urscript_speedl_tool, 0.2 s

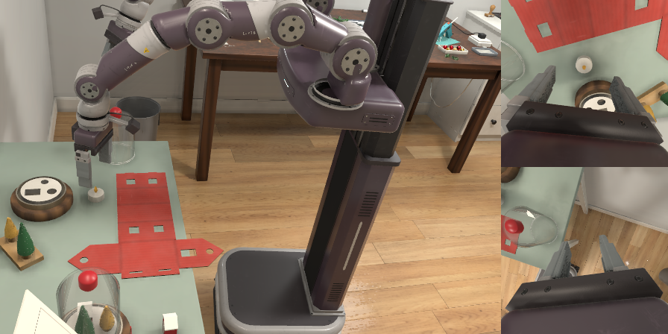R -308 616 1274, -31 91 -27, -67 0 75, 50. L -263 712 929, 0 100 -1, -19 -1 -98, 94. Base. Camera 800, 8 57 82, 99 -15 0

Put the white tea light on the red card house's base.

speedl(in_tool([0.000, 0.000, 0.000, 0.00, 0.00, 0.00]), a=5) # right
rq_move(119) # right
speedl(in_tool([-0.002, -0.002, 0.055, 0.00, 0.00, 0.00]), a=5) # left
rq_move(22) # left
set_base([0.000, 0.000, 0.00])
